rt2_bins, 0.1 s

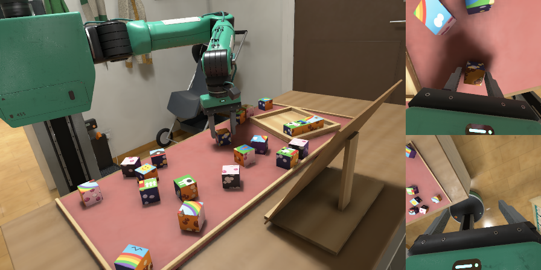R 515 -199 330, 0 0 -100, 0 -100 0, 110. L 406 451 46, 0 1 -100, -26 -97 0, 52. Base. Camera 1077 73 385, -83 38 -41, 46 88 -11

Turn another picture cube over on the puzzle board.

0 128 128 128 128 128 128 0 128 128 128 128 128 128 179 128 128 128
